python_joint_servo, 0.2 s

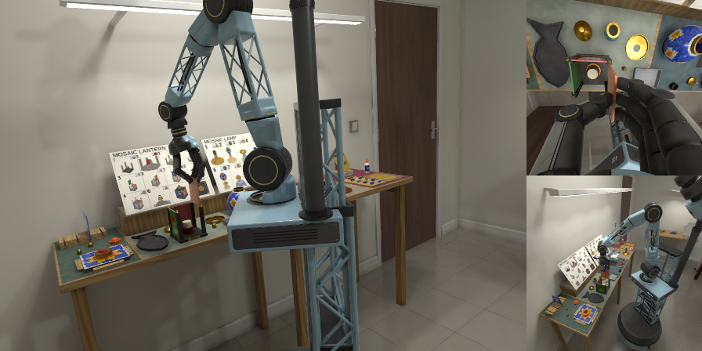R joints 13 5 -25 130 -8 48 111, 385 -289 240, -12 -9 -99, -79 -59 14, 0, tips 0 -12 175, 30 9 177, 0 9 177, -30 9 178. Torso joints 521. Base. Camera 20 1085 502, 5 -98 -20, -100 -4 -9
arm.servo_j([0.221, 0.090, -0.438, 2.261, -0.136, 0.843, 1.933])
arm.gripper.move(0.000)
arm.move_thumb(0.000, -0.012, 0.175)
arm.move_index(0.030, 0.009, 0.177)
arm.move_middle(0.000, 0.009, 0.177)
arm.move_ring(-0.030, 0.009, 0.178)
torso.move(0.521)
base.move(0.000, 0.000, 0.000)

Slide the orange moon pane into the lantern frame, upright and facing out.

arm.servo_j([0.223, 0.101, -0.438, 2.271, -0.133, 0.821, 1.931])
arm.move_thumb(0.000, 0.009, 0.163)
arm.move_index(0.030, -0.002, 0.173)
arm.move_middle(0.000, -0.001, 0.172)
arm.move_ring(-0.030, -0.002, 0.173)
